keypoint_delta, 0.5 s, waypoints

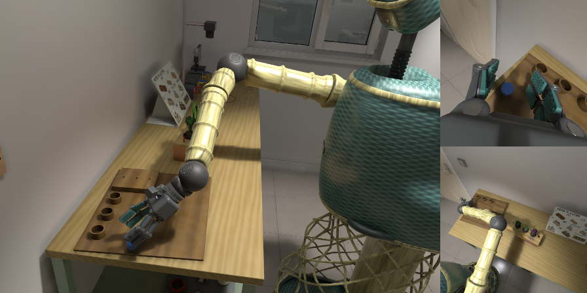R -201 656 701, -72 62 -31, -40 0 92, 66. Base. Camera 735, 4 47 88, 100 -8 0

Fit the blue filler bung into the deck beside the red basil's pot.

R497501498501499500500498500 B500500500
